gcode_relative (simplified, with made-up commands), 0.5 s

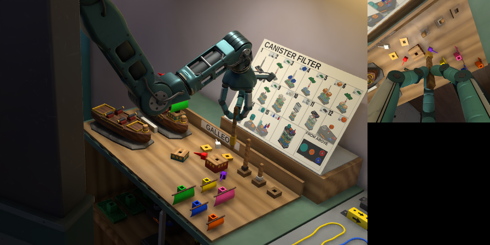R 488 -252 1032, 0 -1 -100, -100 1 0, 6, tips 0 -9 152, 11 6 152, -11 6 152. Base. Camera -795 -590 1705, 82 32 -48, 39 -92 6

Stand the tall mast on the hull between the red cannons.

G91 G1 X21.1 Y129.2 Z4.0 A0.0 B0.1 C22.4 S0.0
M100 (middle) 0.9 1.0 -0.7
